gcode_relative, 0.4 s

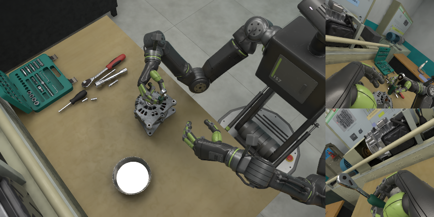R 517 -251 1027, 11 95 -30, 99 -13 -4, 15, tips 15 30 124, 23 60 125, 6 60 125, -11 42 56, -22 42 51. L 520 -60 1120, -43 -84 -35, -89 46 0, 38, tips 15 -20 124, 24 -73 125, 7 -73 125, -10 -40 66, -21 -39 60. Camera 855 181 1968, -30 -37 -88, -76 65 -1

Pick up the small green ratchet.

T1 G91 G1 X-14.5 Y95.9 Z2.0 A9.6 B-1.2 C23.0 S0.2
T2 G91 G1 X1.6 Y11.1 Z-0.5 A0.0 B-0.1 C-12.7 S38.0
